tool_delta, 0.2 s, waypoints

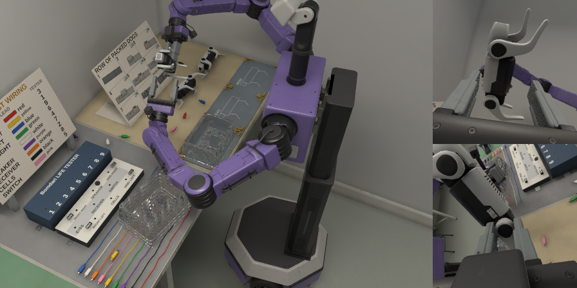R -161 1055 1421, -17 58 -80, -81 39 45, 27. L -171 1069 1298, 16 -60 79, 98 -1 -21, 70. Base. Camera 1411, 1 74 68, 100 -2 0

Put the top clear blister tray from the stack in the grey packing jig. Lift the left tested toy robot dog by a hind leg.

R500501500500499501490 L490491545501502498500 B500500500
